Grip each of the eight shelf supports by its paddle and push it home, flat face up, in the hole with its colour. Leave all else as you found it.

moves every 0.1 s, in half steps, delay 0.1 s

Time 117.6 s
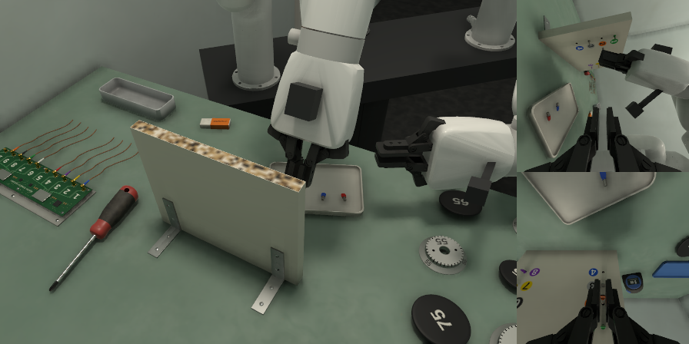C545 R508602350477589461586500449007e509515471 L541607365400500501500402518010e634560455

hold
hold
hold
hold
hold
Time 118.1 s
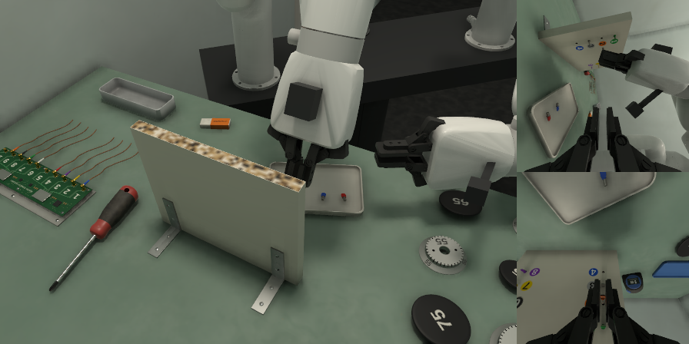C545 R508602350477589461586500449007e509515472 L541607365400500501500402518010e634560455

R496498493502500501500
R494498485503498505500
R491498479506498507500
R490500482506498507500
R488500482
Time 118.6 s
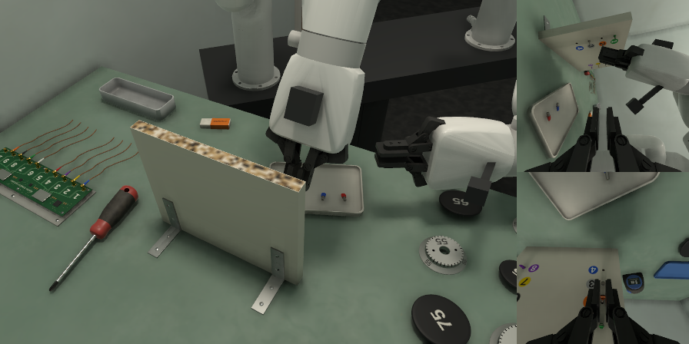C545 R507602347475589463586504450007e511516469 L541607365400500501500402518010e634560455

R493502487500500502500
R496500491
R496498493
R492500494
R494502493
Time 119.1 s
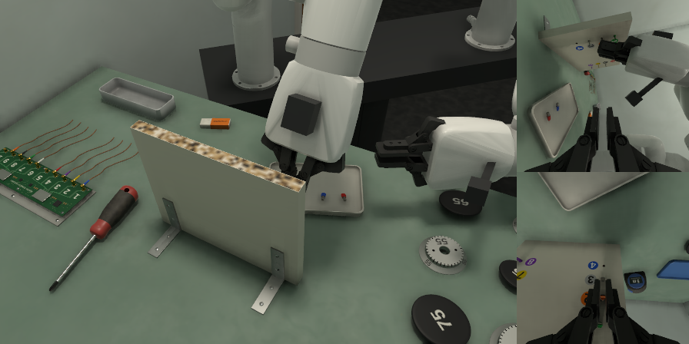C545 R505602344473589464586506450007e514518467 L541607365400500501500402518010e634560455

hold
hold
hold
R497500495
R496500491
